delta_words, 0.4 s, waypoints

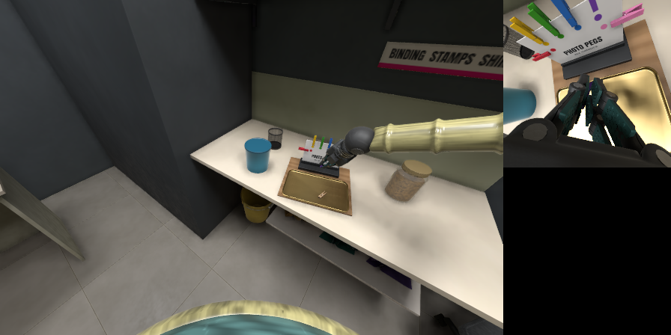R 329 480 617, -4 82 58, 58 49 -65, 7. Camera 622, 0 64 77, 100 0 0

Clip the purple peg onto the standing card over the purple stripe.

R right 46 up 45 away 35 tipnear 12 cw 16 tipleft 30 close 7
